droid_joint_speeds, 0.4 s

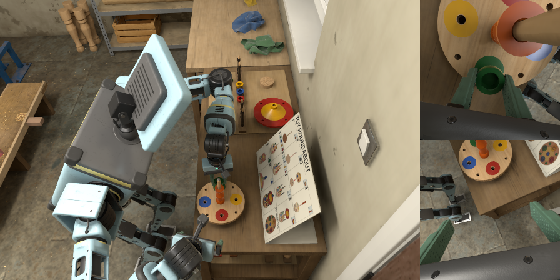R joints 124 76 -64 118 124 -87 -36, 412 -280 256, 4 54 -84, 100 -9 -1, 110. L joints 125 24 -91 116 90 -82 18, 421 24 92, 3 -13 -99, -96 -28 1, 36. Torso joints 316. Base. Camera 550 -625 1190, -14 61 -78, 99 14 -6

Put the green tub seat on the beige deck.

[0.00, 0.00, 0.00, 0.00, 0.00, 0.00, 0.00, 0.00, -0.01, -0.01, -0.06, 0.00, -0.03, 0.05, 0.01, 1.00, 0.001, 0.000, 0.000, 0.000]
